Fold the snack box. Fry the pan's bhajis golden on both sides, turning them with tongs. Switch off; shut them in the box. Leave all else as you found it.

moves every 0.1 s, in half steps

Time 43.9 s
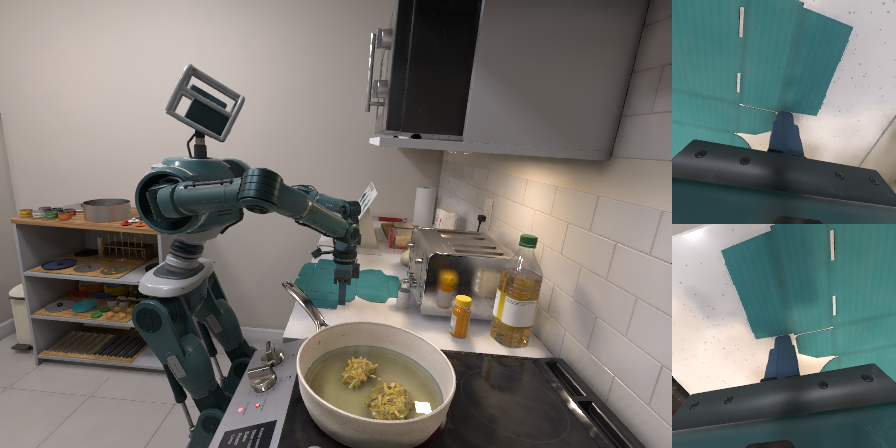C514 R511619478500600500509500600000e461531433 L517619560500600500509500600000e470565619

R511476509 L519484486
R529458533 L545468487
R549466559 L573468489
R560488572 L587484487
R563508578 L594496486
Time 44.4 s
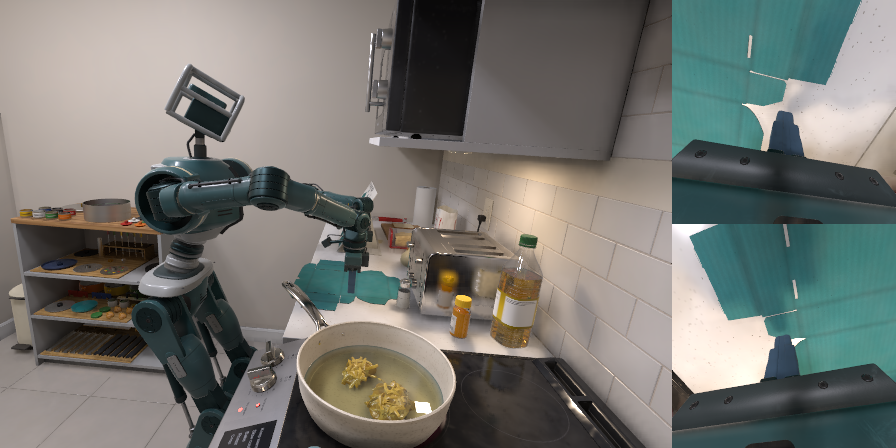C514 R520613488500600500508500600000e466532443 L530614557499600500509500600000e475561608

R559520571 L589498486
R535530543 L556498491
R514534517 L521498497
R503524500
R500510500
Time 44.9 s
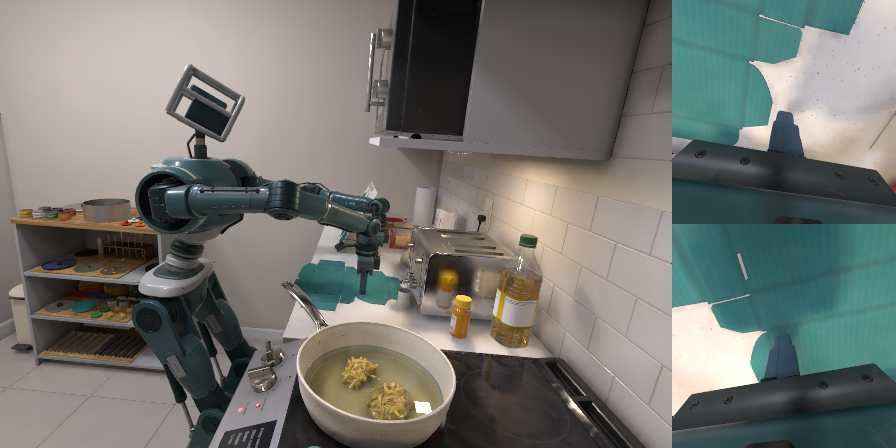C514 R528619497500600500508500600000e471540456 L542614555500600500509500600000e479559595

hold
hold
L505518496
L508532493500502500500
L506532492
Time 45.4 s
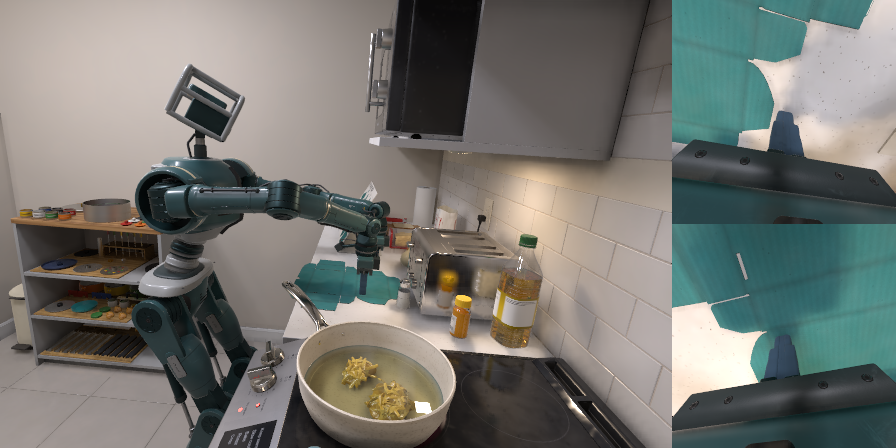C514 R528619497500600500508500600000e471540456 L543618554500600500510500600000e479560593

L505520496
L503510497
hold
hold
R503506500 L500504497
R505508503 L500504494
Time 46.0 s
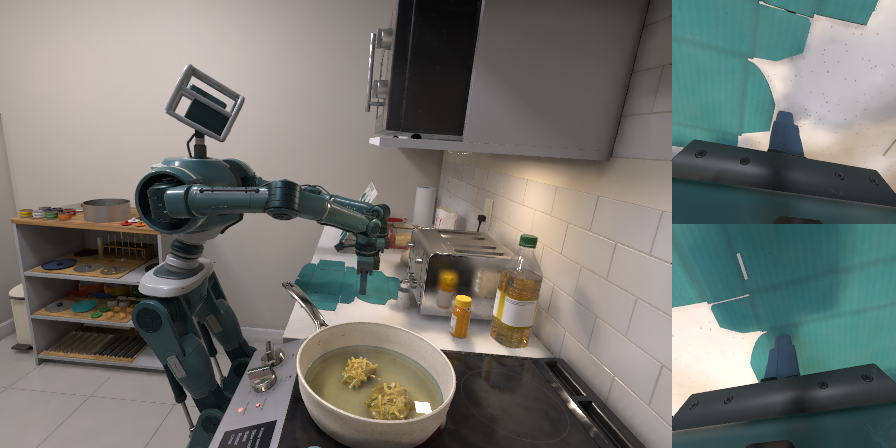C514 R528619497500600500508500600000e471540456 L543619553500600500510500600000e479561592

L501504489
R504508502 L501502486497500500500
L501500489486500502500
L499494490473500502500
L499488490466502503500
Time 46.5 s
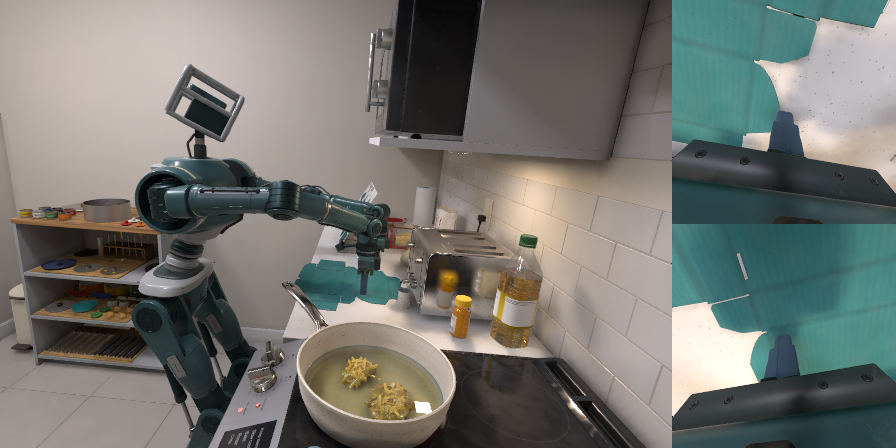C514 R529619498500600499508501600000e471540457 L543619552499600492509508599000e479562594

L499482487466502503500
L498480483470500502500
L497480479476500500500
L496482469485500495500
L497486460494498490500
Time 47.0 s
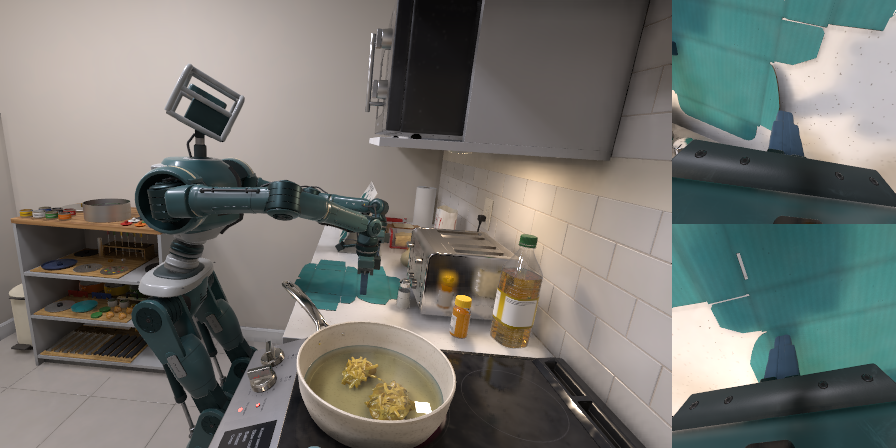C514 R529619498500600499508501600000e471540457 L543614550500595470509530595000e477563601

L495494454505498488500
L497500460516496488500
L497504463522498492500
L498510467522500494500
L499518474517500498500
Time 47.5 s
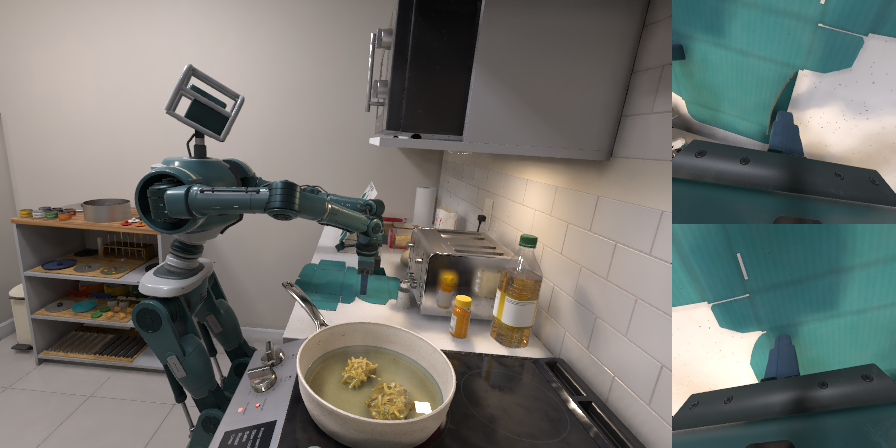C514 R529619498500600499508501600000e471540457 L542614539509598483510516598000e478562596

R503504497 L498522480513500499500
R510486484 L499524487
R517468461500502500500 L499522493
R527466439 L502516499
R530482425
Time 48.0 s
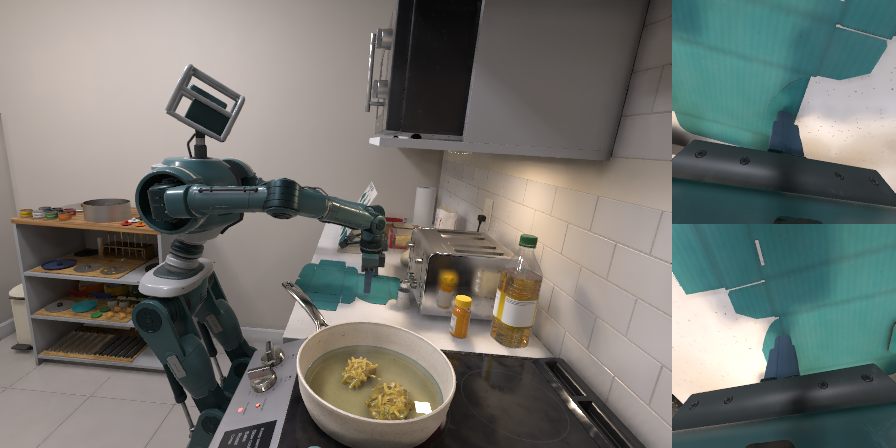C514 R532614491500600500509500600000e470539453 L542618536510599488510511599000e479563591

R532504424
R529518432500502500500 L500506500
R517528459
R508530485
R502522499500500500500e504508507
